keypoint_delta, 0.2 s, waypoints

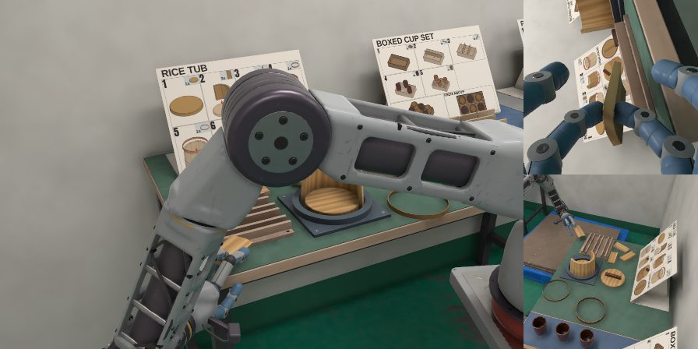R -80 516 698, 45 4 89, -21 98 7, 62, tips 18 -39 147, 18 39 146, -18 8 146, -18 -11 147. Camera 562, -2 44 90, 100 5 0

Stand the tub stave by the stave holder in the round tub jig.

R503455535554528467521526478t500500500i500501500m500483492r500514494
